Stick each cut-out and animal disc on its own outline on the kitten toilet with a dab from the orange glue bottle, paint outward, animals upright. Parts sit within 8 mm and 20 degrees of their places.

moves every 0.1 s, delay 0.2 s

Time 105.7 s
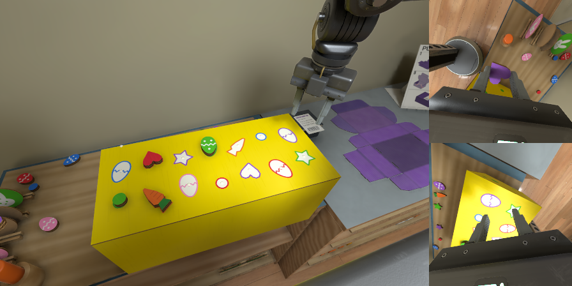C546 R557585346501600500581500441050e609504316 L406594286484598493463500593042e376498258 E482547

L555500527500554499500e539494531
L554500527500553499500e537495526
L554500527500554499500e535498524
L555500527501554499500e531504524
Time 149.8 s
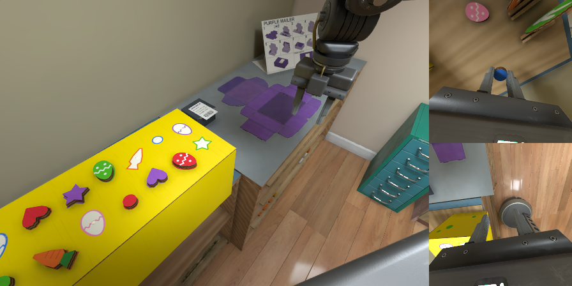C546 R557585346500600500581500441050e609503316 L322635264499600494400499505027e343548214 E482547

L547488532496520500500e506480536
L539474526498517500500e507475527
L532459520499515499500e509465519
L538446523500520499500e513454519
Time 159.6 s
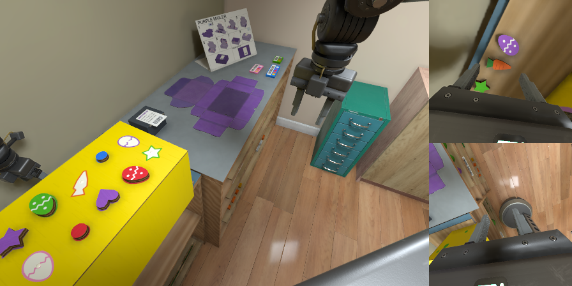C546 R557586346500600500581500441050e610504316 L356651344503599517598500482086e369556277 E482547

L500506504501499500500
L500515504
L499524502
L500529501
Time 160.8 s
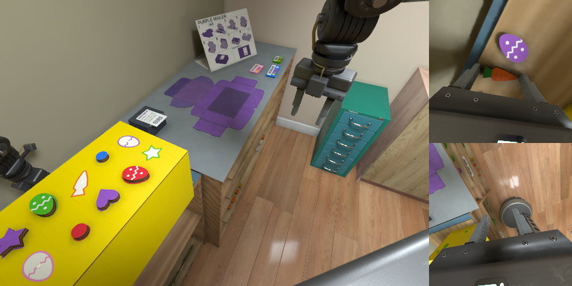C546 R557586346500600500581500441050e610504316 L355666346503598518599500483086e374568281 E482547

hold
hold
hold
hold
hold
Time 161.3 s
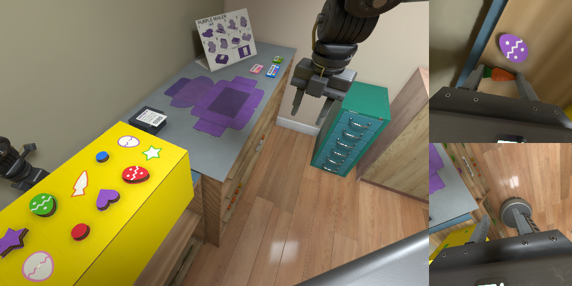C546 R557586346500600500581500441050e610504316 L355666346503598518599500483067e374568281 E482547

L500500499500500500495
hold
hold
L500500500
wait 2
L500495500
L500488499
L500471499
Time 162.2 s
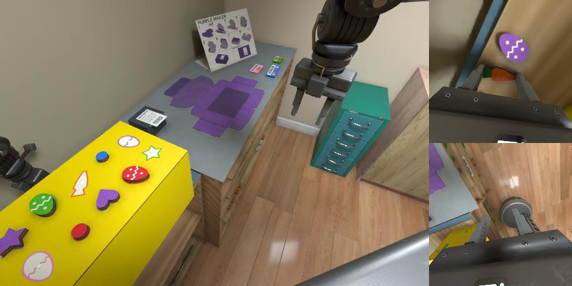C546 R557586346500600500581500441050e610504316 L355665345503598518599500483067e374568280 E482547

L502455499500499500500
L509444496499493500500
L519441491499484500500
L536439484499471499500
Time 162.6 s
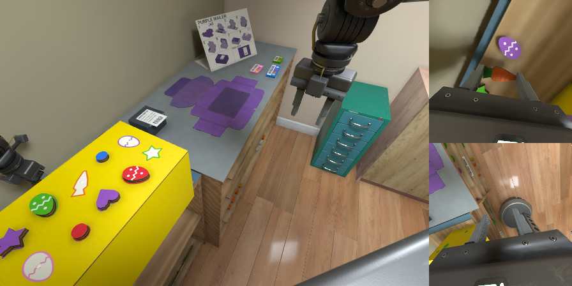C546 R558586346500600500581500441050e610504316 L357650345502598518599500487067e369555277 E482547

L550440478499460499500
L557440474499453500500e498465491
L558441473499451500500e507465500
L559442474499452500500e519454508
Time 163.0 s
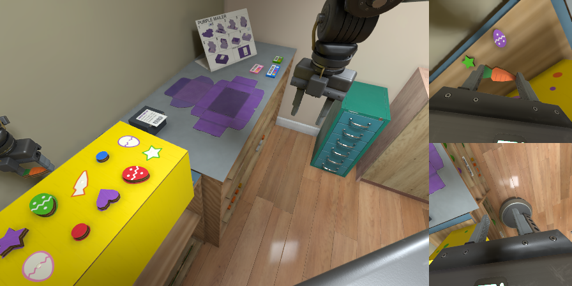C546 R558586346501600500581499441050e610504316 L374625337494598517593500536067e364540269 E482547

L559444474499453499500e531439511
L559450473499452499500e542430511
L559457471499451499500e550431508
L558471472499452500500e553443508
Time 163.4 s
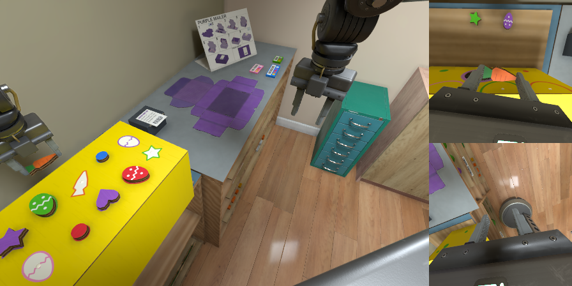C546 R557586346501600500581499441050e610504316 L397603326485598510551499586067e374518272 E482547

L557486473498454500500e547464512
L546498478498463499500e531486513
L529504486499476499500
L513505493499487499500
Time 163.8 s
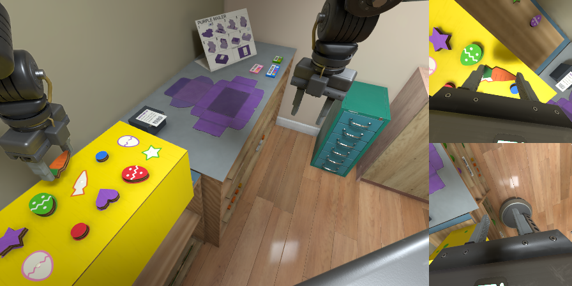C546 R557585346500600500581500441050e609504316 L419595316482598499492499600067e391502276 E482547

L505504497
hold
L501500500
hold
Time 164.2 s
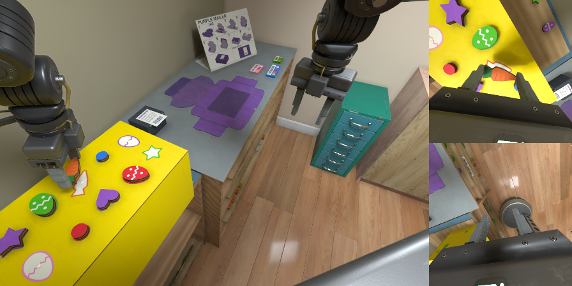C546 R558585346501600500581500441050e610504316 L423596314483598496481500598067e393503278 E482547

L500501500
L500504500
L500509499
L500518499
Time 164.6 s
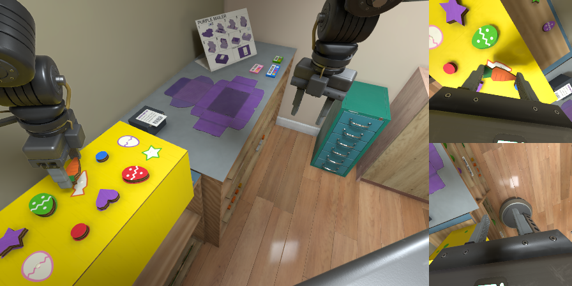C546 R557585346500600500581500441050e609504316 L423597314483598496481500598067e393503278 E482547

L500524500
L500521500
L500513500
L500506500501500500500
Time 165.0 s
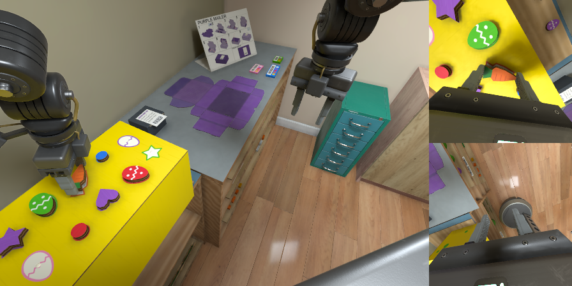C546 R557585346500600500581500441050e609504316 L423604314483598496481501598067e392508281 E482547

L500501499501500500510
hold
L500501500
hold
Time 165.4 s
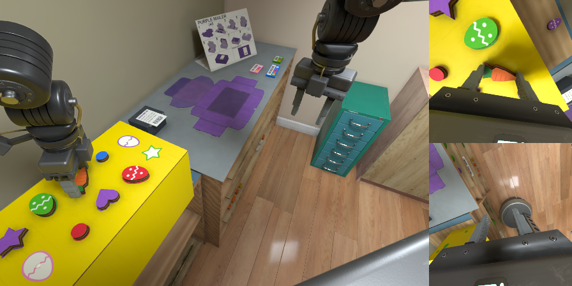C546 R557585346500600500581500441050e609504316 L423606314483598497481500598067e392509282 E482547

hold
hold
hold
hold
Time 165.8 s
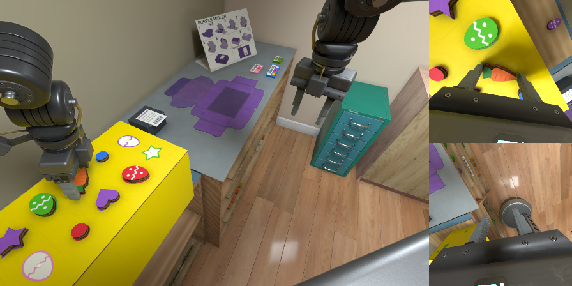C546 R557586346500600500581500441050e609504316 L423606314483598497481500598077e392509282 E482547

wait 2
L498493500
L494485500500498499486
L481479502500492498500
L465479504501485496500e475492476
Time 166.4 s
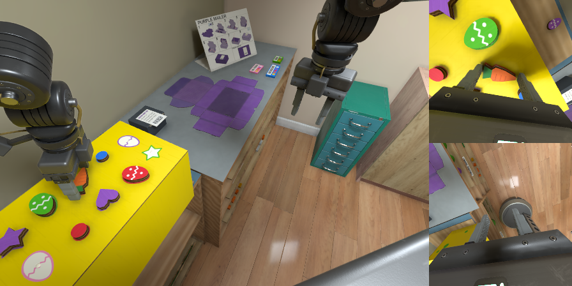C546 R557586346500600500581500441050e609504316 L422604314483599497481500598077e391508280 E482547

L447486506502478494500e464500470
L435495508504473492500e458509468
L431506509504471492500
L430514511505470493500
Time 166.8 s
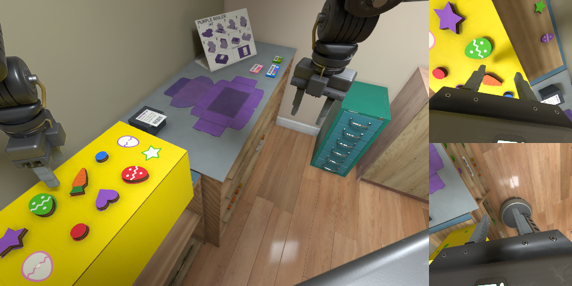C546 R557586346500600500581500441050e609504316 L406597316490599496459500591063e378508269 E482547

L431530511506471494500
L432545512507471495500
L431557511507471495500
L429562512508471496500
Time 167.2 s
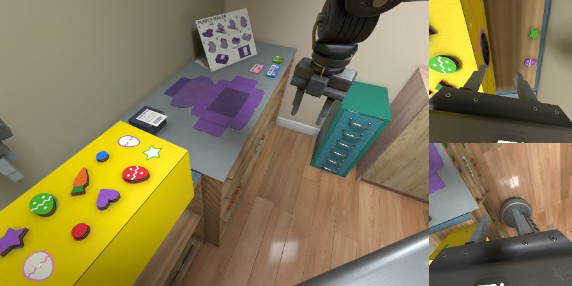C546 R557585346500600500581500441050e610504316 L378606320502600502425500566063e363521261 E482547

L434563511508473497500e480559492
L443562509507477498500
L462561506505484500500
L482554504503492501500
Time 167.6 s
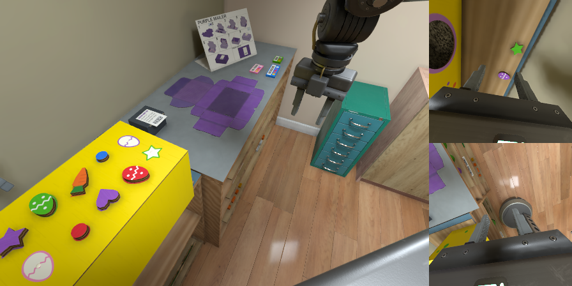C546 R558585346500600500581500441050e610504316 L351630325506599513406501533063e356543258 E482547

L495539503502497501500
L500523502
L502509502
L502503500
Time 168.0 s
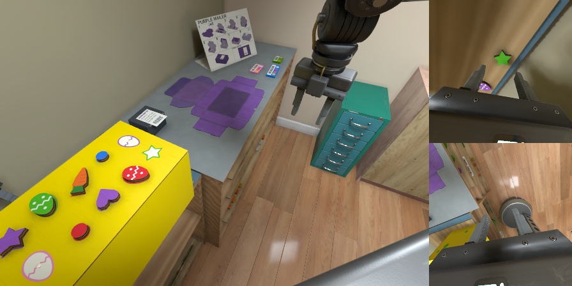C546 R558585346500600500581500441050e610504316 L343649326504599517402500522063e356554260 E482547

hold
hold
hold
L500503501
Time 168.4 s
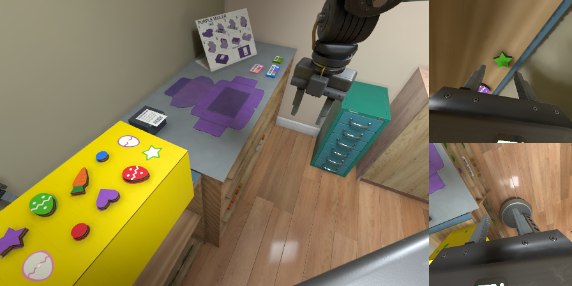C546 R557585346500600500581500441050e610504316 L343651326504598517402500522063e356555260 E482547

L500508502
L500517502
L499524501
L499529500
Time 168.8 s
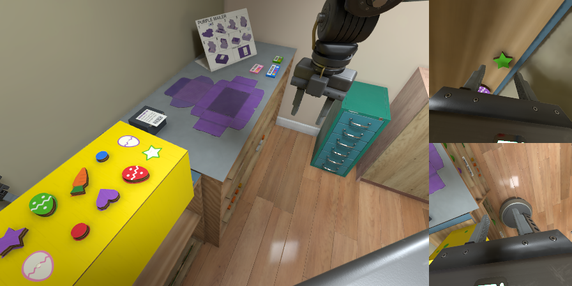C546 R557585346500600500581500441050e609504316 L343654327504598517402500522063e357557261 E482547

L500528500
L500520500
L500511499
L500504500
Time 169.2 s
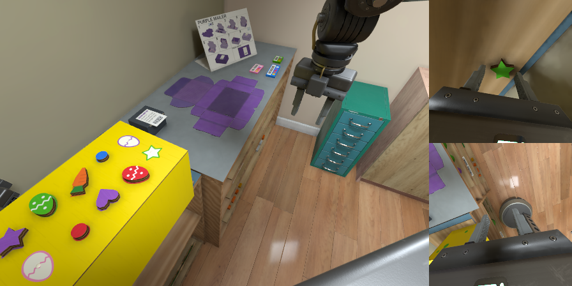C546 R558585346500600500581500441050e610504316 L343665327504598517402500522063e359565264 E482547

hold
hold
L500500500500500500478
hold
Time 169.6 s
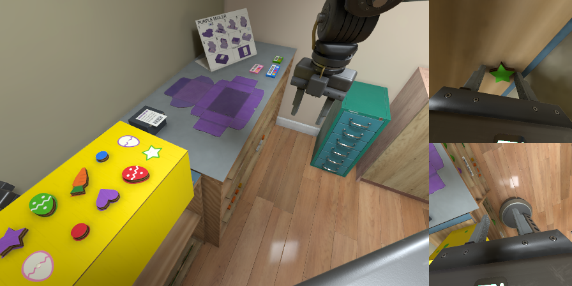C546 R557585346500600500581500441050e609504316 L343666327504598517402500522063e359566264 E482547

hold
hold
hold
L501500500500500500494
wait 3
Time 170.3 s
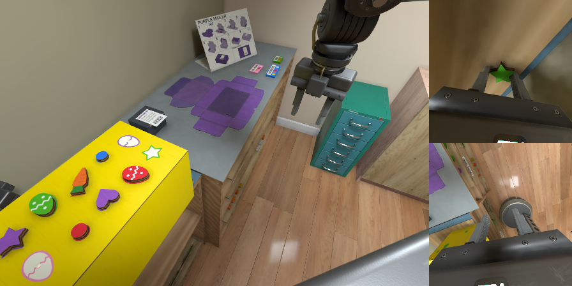C546 R557585346500600500581500441050e610504316 L343666327504598517402500522045e359566264 E482547

L499494499
L499485499
L501467500e493475494
L505452500500501500500e491465492
L520441501500502500500e491459488
